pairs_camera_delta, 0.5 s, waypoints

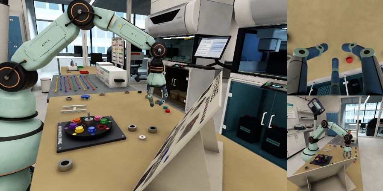R 54 34 833, -4 96 27, 47 -22 85, 37, tips 0 -27 147, 23 13 147, -23 13 147. Base. Camera 328, 4 -96 -27

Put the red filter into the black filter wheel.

position x=+79 y=-3 z=+61 rotation rx=+0.4 ry=-0.9 rz=-0.6 grip=-1 thumb thumb_x=+0 thumb_y=+0 thumb_z=+0 index index_x=+0 index_y=+0 index_z=+0 middle middle_x=+0 middle_y=+0 middle_z=+0 | base forward=+0 left=+0 turn_left=+0.0
